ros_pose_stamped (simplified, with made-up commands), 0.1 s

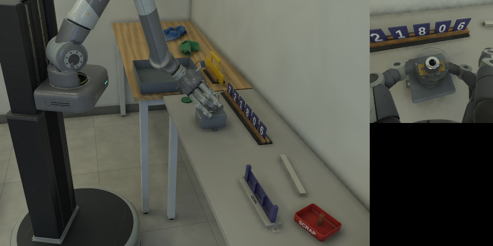R 600 164 113, 79 5 -61, 8 -100 2, 51, tips 0 -38 165, 30 103 173, 0 36 166, -30 95 176. Base. Camera 590 -1248 829, -6 86 -51, 99 10 4
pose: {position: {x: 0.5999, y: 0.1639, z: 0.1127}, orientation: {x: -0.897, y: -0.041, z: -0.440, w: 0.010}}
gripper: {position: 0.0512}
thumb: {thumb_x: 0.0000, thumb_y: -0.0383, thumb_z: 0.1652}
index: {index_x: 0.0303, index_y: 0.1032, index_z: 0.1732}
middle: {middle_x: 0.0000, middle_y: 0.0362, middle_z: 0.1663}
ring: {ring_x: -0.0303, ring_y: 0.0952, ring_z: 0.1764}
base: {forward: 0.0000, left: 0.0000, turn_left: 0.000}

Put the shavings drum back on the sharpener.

pose: {position: {x: 0.5982, y: 0.1628, z: 0.0954}, orientation: {x: -0.900, y: -0.042, z: -0.433, w: 0.007}}
gripper: {position: 0.0358}
thumb: {thumb_x: 0.0000, thumb_y: -0.0206, thumb_z: 0.1599}
index: {index_x: 0.0303, index_y: 0.1088, index_z: 0.1693}
middle: {middle_x: 0.0000, middle_y: 0.0076, middle_z: 0.1569}
ring: {ring_x: -0.0303, ring_y: 0.0951, ring_z: 0.1764}
base: {forward: -0.0002, left: 0.0000, turn_left: 0.000}
